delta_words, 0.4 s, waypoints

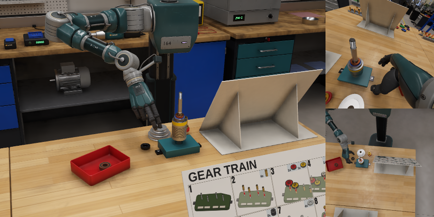R -19 595 1228, 32 94 8, 20 2 -98, 73, tips 15 5 125, 23 92 125, 7 93 125, -10 40 66, -21 39 59. Base. Camera 1583, 1 41 91, 100 -1 0

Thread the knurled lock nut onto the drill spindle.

R left 22 down 40 away 14 tipnear 2 cw 10 tipleft 13 close 22t500509500i500490500m500487500r500500500l500500500 B500500500
